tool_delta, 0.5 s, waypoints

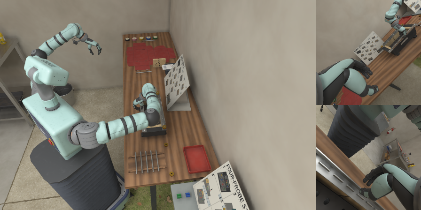R -131 1012 953, 12 98 15, -99 12 1, 14, tips 13 25 104, 20 51 106, 5 52 105. L -449 756 1260, 0 100 0, -99 0 -13, 28, tips 13 -19 105, 20 -60 106, 6 -60 105. Base. Camera 2026, 0 72 70, 100 0 0

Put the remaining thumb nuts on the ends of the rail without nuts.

R498499494499501500503t500498500i500505499m500504500 L500500500500500500501t500500500m500500500 B500500500
